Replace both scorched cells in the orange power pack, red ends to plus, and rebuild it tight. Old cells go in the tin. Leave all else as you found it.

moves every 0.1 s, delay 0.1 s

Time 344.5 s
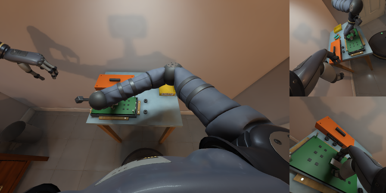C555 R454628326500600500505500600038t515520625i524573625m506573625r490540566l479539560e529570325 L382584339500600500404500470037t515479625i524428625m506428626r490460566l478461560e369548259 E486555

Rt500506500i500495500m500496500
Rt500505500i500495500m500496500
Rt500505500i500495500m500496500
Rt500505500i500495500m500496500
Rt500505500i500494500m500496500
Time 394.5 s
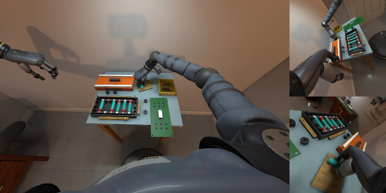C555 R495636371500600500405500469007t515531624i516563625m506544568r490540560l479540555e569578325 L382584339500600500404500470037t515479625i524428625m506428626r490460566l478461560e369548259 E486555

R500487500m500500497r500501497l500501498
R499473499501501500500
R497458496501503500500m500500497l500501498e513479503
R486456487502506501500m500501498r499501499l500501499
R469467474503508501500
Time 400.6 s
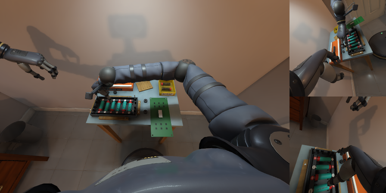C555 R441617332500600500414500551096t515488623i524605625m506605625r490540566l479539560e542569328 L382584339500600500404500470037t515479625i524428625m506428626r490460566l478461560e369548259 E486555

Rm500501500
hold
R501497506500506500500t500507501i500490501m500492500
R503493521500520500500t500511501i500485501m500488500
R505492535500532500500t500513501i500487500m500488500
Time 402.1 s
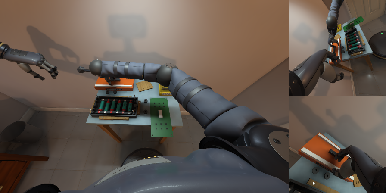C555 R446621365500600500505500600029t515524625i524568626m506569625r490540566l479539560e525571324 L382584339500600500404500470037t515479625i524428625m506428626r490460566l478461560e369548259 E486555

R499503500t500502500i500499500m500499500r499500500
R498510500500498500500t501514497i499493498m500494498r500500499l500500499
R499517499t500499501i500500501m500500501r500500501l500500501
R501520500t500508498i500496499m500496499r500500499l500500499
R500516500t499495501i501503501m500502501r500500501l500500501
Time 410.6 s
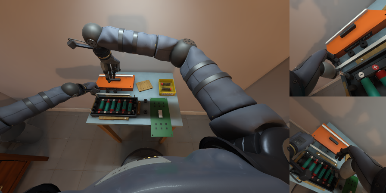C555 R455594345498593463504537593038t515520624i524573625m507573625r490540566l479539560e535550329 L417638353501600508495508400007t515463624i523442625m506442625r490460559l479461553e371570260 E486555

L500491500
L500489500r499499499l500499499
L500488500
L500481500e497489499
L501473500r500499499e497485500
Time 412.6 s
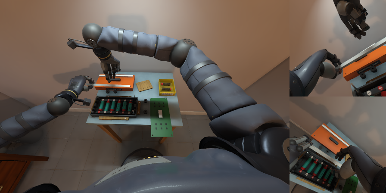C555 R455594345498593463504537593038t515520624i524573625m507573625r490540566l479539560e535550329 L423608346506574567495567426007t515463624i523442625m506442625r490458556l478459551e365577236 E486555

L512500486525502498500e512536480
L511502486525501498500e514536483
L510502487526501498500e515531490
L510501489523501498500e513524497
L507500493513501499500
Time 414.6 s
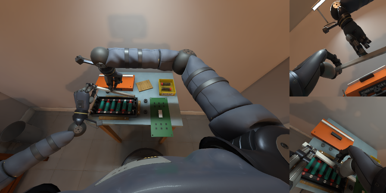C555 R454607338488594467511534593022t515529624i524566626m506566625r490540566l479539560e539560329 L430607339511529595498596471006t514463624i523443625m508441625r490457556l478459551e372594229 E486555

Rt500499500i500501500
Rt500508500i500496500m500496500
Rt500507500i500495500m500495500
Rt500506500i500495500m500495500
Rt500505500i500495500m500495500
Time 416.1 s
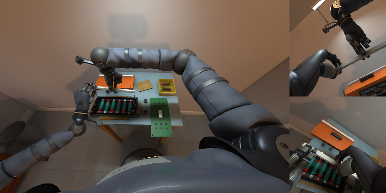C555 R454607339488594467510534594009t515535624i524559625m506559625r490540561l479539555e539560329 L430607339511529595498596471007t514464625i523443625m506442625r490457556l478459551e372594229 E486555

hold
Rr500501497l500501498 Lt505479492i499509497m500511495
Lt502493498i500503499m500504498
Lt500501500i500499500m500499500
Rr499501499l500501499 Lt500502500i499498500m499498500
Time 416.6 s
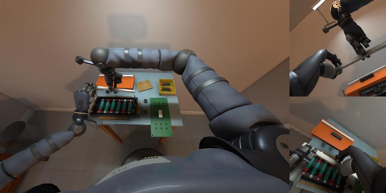C555 R454607338488594467510534593009t515535624i524559625m506559625r491541557l479540552e539560329 L429606339511529595498596471009t515465625i524442626m506441625r490457556l478459551e372594229 E486555

Lt500503500i499497500m499497500
Lt500503500i500496500m500496500
Rm500491496r500502499l500501499 Lt500512500i500489500m500489500r500500503l500500503
Lt500513500i500488500m501489500r500501504l500501503
Lt501509499i500491500r500502507l501502506
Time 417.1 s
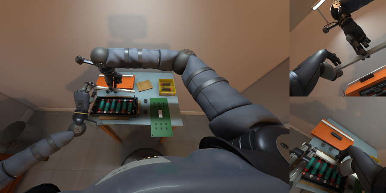C555 R454607338488594467510534593009t515535624i524559625m506559625r490543556l478542551e539560329 L430606339511529595498596471031t514476625i523431626m506430625r490458559l478459553e372594229 E486555

Lr500501504l500502504
Lr500499503l500500503
Lr500500502l500500502
Lr500500502
hold
Lr500501501l501500501
Lr500501501
Lr500501501
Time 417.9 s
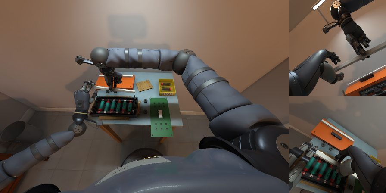C555 R454607338488594467510534593009t515535624i524559625m506559625r490543556l478542551e539560329 L430606339511529595498596471038t515479624i523427626m506427625r490460565l479461559e372594229 E486555

L500499498
L500498494
L497494483499500501500
L493490475496499501500
L482487486488495501500
L473486504480492501500
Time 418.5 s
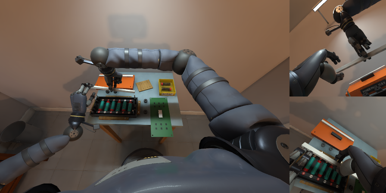C555 R454607339488594467510534593009t515535624i524559625m506559625r490543556l478542551e539560329 L427604331509534594497594466038t515479624i523427626m506427625r490460566l479461560e368585222 E486555

L472487515476493501500
L474489518476495500500
L476491517477496500500e491470510
L479492514479498500500
L480492513479499500500
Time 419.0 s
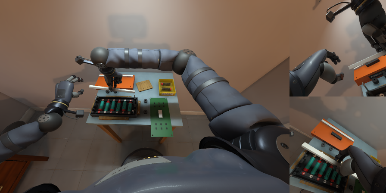C555 R454607338488594467510534593009t515535624i524559625m506559625r490543556l478542551e539560329 L412599339499569572501572431038t515480624i523427626m506427625r490460566l479461560e362570225 E486555

L482493513479500500500
L484493513479502500500
L485493513479503499500
L485492513479504499500
L484492512478508501500
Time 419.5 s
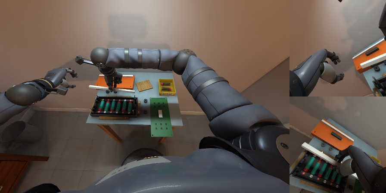C555 R454607338488594467510534594009t515535624i524559625m506559625r490543556l478542551e539560329 L403596345500591541498541409038t515480624i523427626m506427625r490460566l479461560e362562234 E486555

L483491511478512502500
L482491508479517502500
L482490501484526503500
L483489495490533503500
L484489491495537502500
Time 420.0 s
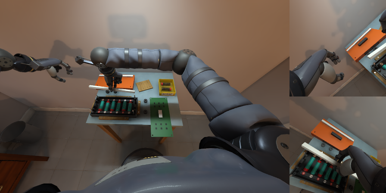C555 R454607338488594467510534593009t515535624i524559625m506559625r490543556l478542551e539560329 L393591347502600507466507406038t515480624i523427626m506427625r490460566l479461560e364557247 E486555

L485489489497539501500
L485490488498539502500
L485490489499538502500
L486491489499536502500
L489493491499530502500e509487522
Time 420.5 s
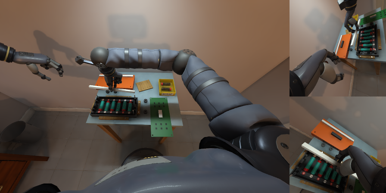C555 R454607338488594467510534593009t515535624i524559625m506559625r490543556l478542551e539560329 L384585342501600501413502451038t515480624i523427626m506427625r490460566l479461560e368556258 E486555

L494496495500517501500
hold
hold
hold
R499502485508498498500i498491497
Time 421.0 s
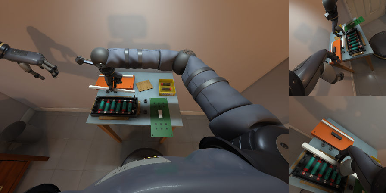C555 R454608339488594467510534593009t515535624i524559625m506559625r490543556l478542551e539560330 L382584340500600501404501470038t515479624i523427626m506427625r490460566l479461560e369554261 E486555

R499506470516497496500
R498512463519497495500e481497496
R498518465518497495500e476499494
R499527474514498496500e478507493
R499534484509499497500e486522493
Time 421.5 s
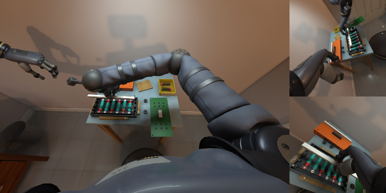C555 R454614325496600494507506600009t515535624i524559625m506559625r490543556l478542551e529560328 L382584340500600501405500470038t515479624i523427626m506427625r490460566l479461560e370554262 E486555

R500534492e494531493
R501529497
R501517499
hold
R500500500 L500500499
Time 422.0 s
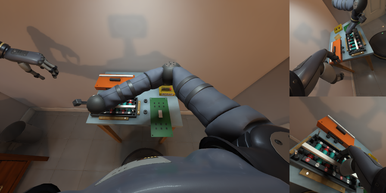C555 R454628321499600499507501600009t515535624i524559625m506559625r490543556l478542551e527570325 L382584340500600501405500470038t515479624i523427626m506427625r490460566l479461560e369554261 E486555

hold
hold
R500503500500500501500
R501505499
R501505499500500501500
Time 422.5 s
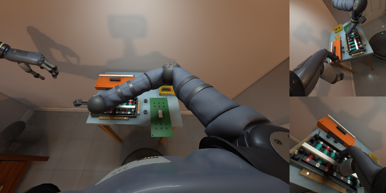C555 R454629321498600499507501600009t515535624i524559625m506559625r490543556l478542551e528570325 L382584340500600501405500470038t515479624i523427626m506427625r490460566l479461560e369554261 E486555

R500503500
R500503502
R500503503
R501502501
R501501499
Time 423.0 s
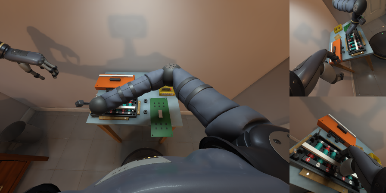C555 R454631322497600499507501600009t515535624i524559625m506559625r490543556l478542551e528571325 L382584340500600501405500470038t515479624i523427626m506427625r490460566l479461560e369554261 E486555

R500502498
R500502498
R500503500
R500503501
hold
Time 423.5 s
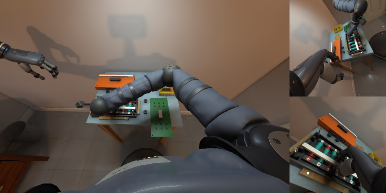C555 R454632322497600500507501600009t515535624i524559625m506559625r490543556l478542551e528572325 L382584340500600501405500470038t515479624i523427626m506427625r490460566l479461560e369554261 E486555

R501502500
hold
hold
R501501500t501509498i499496499m500496499
Rt500501500i500501500m500500501
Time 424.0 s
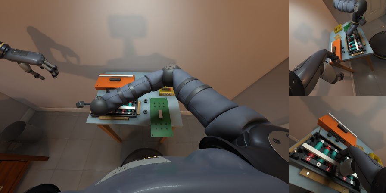C555 R454632322497600500507500600009t515534624i524559625m506559625r490543556l478542551e528572325 L382584340500600501405500470038t515479624i523427626m506427625r490460566l479461560e369554261 E486555

R501501500500500500500t500499500i500502500m500502500
R500500500t500498500i500503500m500503500
R500499500t500497499i500504500m500504500
R500496500t500494499i500506500m500507500r500499502l500499501
R501488500t500495500r500500504l501498505
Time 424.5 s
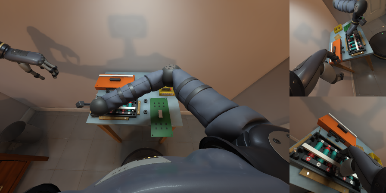C555 R454632322497600500507500600019t515530624i524564625m506564625r490543556l478542551e528572325 L382584340500600501405500470038t515479624i523427626m506427625r490460566l479461560e369554261 E486555

R500478501i500503500r500499503l500499503
R499465510r500498506l501498505e503478506
R497458523500499499500i500501500
R495468542r500501503l501499504
R493486558r500500502
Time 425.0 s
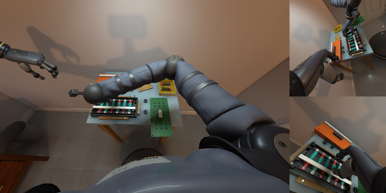C555 R453615332498600500506500600026t515526625i524567625m506567625r490541564l479539558e530562328 L382584340500600501405500470038t515479624i523427626m506427625r490460566l479461560e369554261 E486555

R492496566r500500502e503492502
R492500568500499500500e497494500
R491500568501499500500r500499501e493496498
R492501567501499500500e485498496
R492501563e479500493
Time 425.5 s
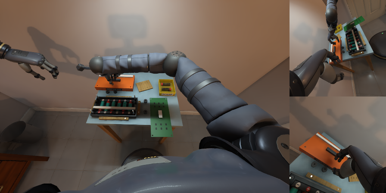C555 R449614368499600499505501600026t515526625i524567625m506567625r490540566l479539559e528559327 L382584340500600501405500470038t515479624i523427626m506427625r490460566l479461560e369554261 E486555

R492502559501499500500e471501489
R494510547
R495520534
R497520520502500500500
hold
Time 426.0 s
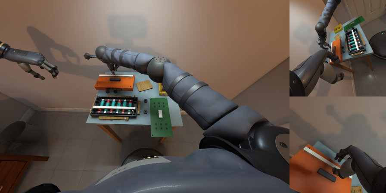C555 R447620390500600499504501600026t515526625i524567625m506567625r490540566l479539559e513562320 L382584340500600501405500470038t515479624i523427626m506427625r490460566l479461560e370554261 E486555

R500502501501500500500
hold
Rt500501500
R500506499t501504499i500499500m500499500
R500513499t501510498i499496499m500496499r500501498l500500499
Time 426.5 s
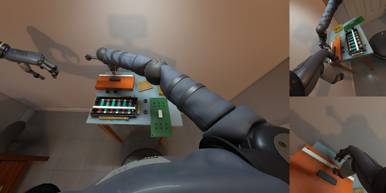C555 R446622391500600500504500600024t515528624i524567625m506567625r490540566l479539559e512563320 L382584340500600501405500470038t515479624i523427626m506427625r490460566l479461560e369554261 E486555

R501518500500501500500t500504499i500499500m500499500r500501500l500500501
R501521500t500497501r500500501l500500501
R500516499m500501501
R500507499t500496501
hold
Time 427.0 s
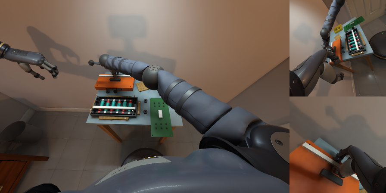C555 R447630391500600500505500600022t515529624i524566625m506566625r490540566l479539560e510567317 L382584340500600501405500470038t515479624i523427626m506427625r490460566l479461560e369554261 E486555

Rt500498500
R500501500t499500500m500499500
Rt499505500i500496500m500495500
Rt500504500
Rt500505500i500496500m500495500
Rt500505500i500496500m500495500
Rt500505500i500496500m500495500
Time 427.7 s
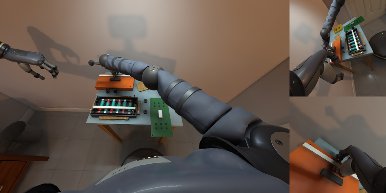C555 R447629390500600500505500600014t515532625i524562625m506560626r490540566l479539560e510567317 L382584340500600501405500470038t515479624i523427626m506427625r490460566l479461560e369554261 E486555

Rt500501500i500495500m500499500
Ri500495500
Rt500507498i499499499m500497498
Rt501513496i499498498m499494497r500500498l500500498
Rt501518495i499495498m499492497r500500497l501500497
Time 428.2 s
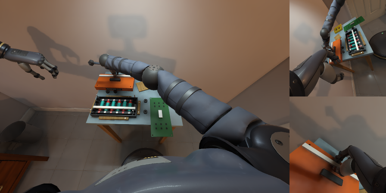C555 R447629391500600500505500600011t515533625i524558625m507558625r490540566l479539560e510567317 L382584340500600501405500470038t515479624i523427626m506427625r490460566l479461560e369554261 E486555

Rt502517495i499494498r500500497
Ri499493498r500500497l501501497
Rr500500497
Rr500500497l500500498
Rr500500497l500500498
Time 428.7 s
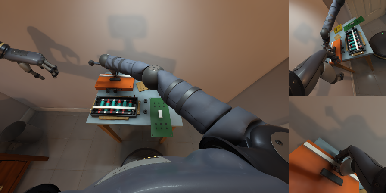C555 R447629390500600500505500600009t515534625i524559625m506558626r490540561l479540555e510567317 L382584340500600501405500470038t515479624i523427626m506427625r490460566l479461560e369554261 E486555

R501493501
R501481501r500501497l500501498
R501469494
R502462481e526478518
R505468466t501515495m500492496r499501499l500501499
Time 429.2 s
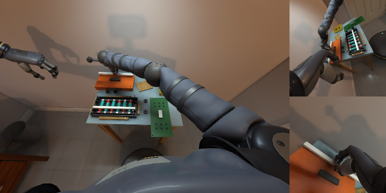C555 R447620388500600500505500600009t515534625i524559625m506558626r491541557l479541552e517561322 L382584340500600501405500470038t515479624i523427626m506427625r490460566l479461560e370554261 E486555

R508483451
R508495442
R508499438r500501499l500501499e522500507
R509500436e515498505
R509501435e510499503
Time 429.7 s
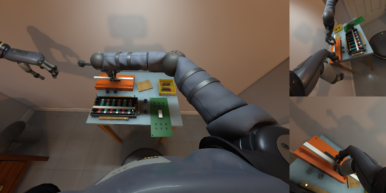C555 R450614361499600501505499600009t515534625i524559625m507558626r490542556l478542551e531559328 L382584340500600501405500470038t515479624i523427626m506427625r490460566l479461560e369554261 E486555

R509506437
R508516441
R506527454
R503533474
R501529491e498513497
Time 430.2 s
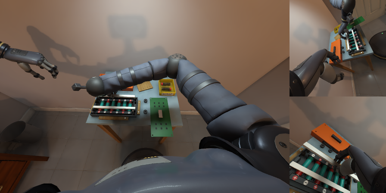C555 R454621332499600501505499600009t515534625i524559625m507558626r490542556l478542551e531566327 L382584340500600501405500470038t515479624i523427626m506427625r490460566l479461560e369554261 E486555

R500515498
hold
R500500499
hold
R501501499
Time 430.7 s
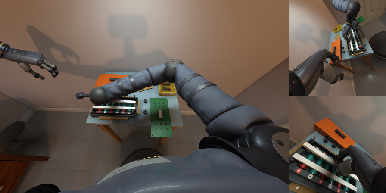C555 R454627331500600500505500600009t515534625i524559625m507558626r490542556l478542551e530567326 L382584340500600501405500470038t515479624i523427626m506427625r490460566l479461560e369554261 E486555

R501504499500498500500
R501506499
R501504499
R500503500
R500503503
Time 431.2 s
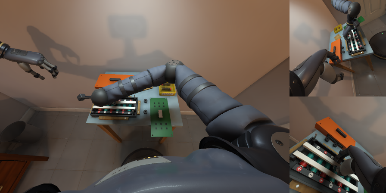C555 R454629330500600500503500600009t515534625i524559625m507558625r490542556l478542551e530569326 L382584340500600501405500470038t515479624i523427626m506427625r490460566l479461560e369554261 E486555

hold
R501502501
R500502499
R500502498
R500502498
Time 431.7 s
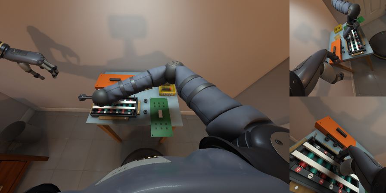C555 R454631331500600500503500600009t515534625i524559625m507558625r490542556l478542551e530569326 L382584340500600501405500470038t515479624i523427626m506427625r490460566l479461560e369554261 E486555

R500503500
R500503500
hold
hold
Rt500508498i499496499m499496499
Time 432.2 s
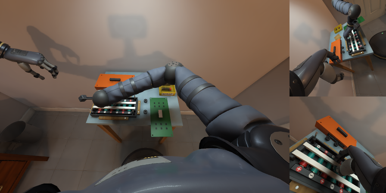C555 R454632331500600500503500600011t515533625i524559626m507559626r490542556l478542551e531570326 L382584340500600501405500470038t515479624i523427626m506427625r490460566l479461560e369554261 E486555

R500500500t500501500i500499500m500499500
Rt500499500i500501500m500501500
Rt500498500i500503500m500503500
R501498500t500497500i500504500m500504500
R501495500t500493500i500507500m500507500r500499502l500499501
R500488500i500506500m500507500r500499504l500499502
R502480500500498500500l501498505
R511467498500488500500i500502500r500499506l500499503e519478509
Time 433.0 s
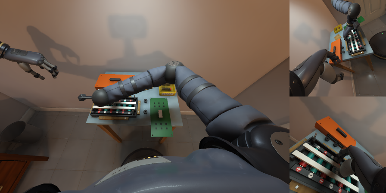C555 R454628331500600500503500600026t515526625i524567626m507567626r490541559l478541553e531567327 L382584340500600501405500470038t515479624i523427626m506427625r490460566l479461560e369554261 E486555

R522459495500477500500r500499505l501499505e540468514
R541470491500470500500r500499505l501499504
R556487487500467500500r500500502l501499503
R563497485499466500500r500500501
R564500484499467499500l500500501e591488486
